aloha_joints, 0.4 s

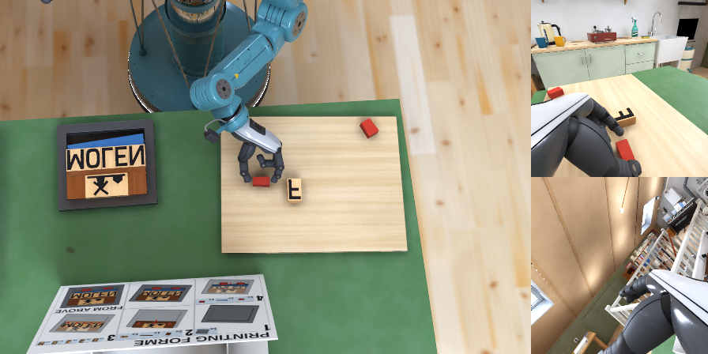R joints 68 3 -33 118 -1 -86 121, 550 -9 529, 63 77 1, 77 -64 1, 96, tips 15 -12 123, 21 106 124, 4 106 125. L joints 16 11 -7 104 -39 -102 122, 476 407 46, 56 27 -78, 43 -90 0, 26, tips 15 -18 124, 15 -75 126, 6 -44 74. Torso joints 351. Base. Camera 906 518 1492, -29 -7 -96, -42 91 6
[0.288, 0.198, -0.123, 1.818, -0.683, -1.778, 2.130, 0.27, 0.015, -0.018, 0.124, 0.015, -0.075, 0.126, 0.006, -0.044, 0.074, 1.195, 0.055, -0.581, 2.056, -0.013, -1.493, 2.106, 1.00, 0.015, -0.012, 0.123, 0.021, 0.106, 0.124, 0.004, 0.106, 0.125, 0.351, 0.000, 0.000, 0.000]

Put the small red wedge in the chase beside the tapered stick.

[0.275, 0.190, -0.120, 1.781, -0.682, -1.745, 2.155, 0.06, 0.015, -0.025, 0.124, 0.015, -0.066, 0.126, 0.006, -0.043, 0.073, 1.195, 0.055, -0.581, 2.056, -0.013, -1.493, 2.106, 1.00, 0.015, -0.012, 0.123, 0.021, 0.106, 0.124, 0.004, 0.106, 0.125, 0.350, 0.000, 0.000, 0.000]
